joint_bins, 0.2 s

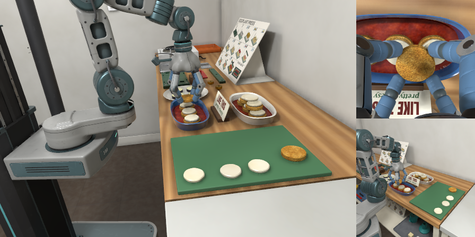R joints -19 -8 -13 129 1 64 -29, 438 167 74, 1 0 -100, 57 82 0, 54, tips 0 -37 157, 36 0 157, 0 36 157, -36 0 157. Torso joints 504. Base. Camera 497 -712 390, -10 90 -42, 99 7 -8

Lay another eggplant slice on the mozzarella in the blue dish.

128 128 128 129 128 127 128 80 128 128 128 128 128 128 128 128 128 128 128 128 128 128 128 128
